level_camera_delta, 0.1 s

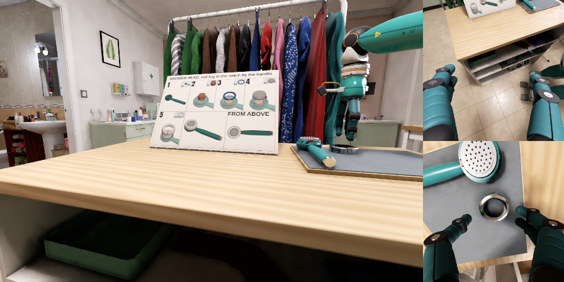R 377 57 511, -1 100 1, 44 0 90, 77, tips 0 -48 146, 12 46 147, -12 47 146. L -421 -104 62, 46 66 60, 75 6 -65, 126, tips 0 75 145, 12 -74 147, -12 -74 147. Base. Head -45 9. Camera 984, 0 16 99, 100 0 0

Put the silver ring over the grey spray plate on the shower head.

R499506501500500500500t500500500i500500500m500501500 B500500500
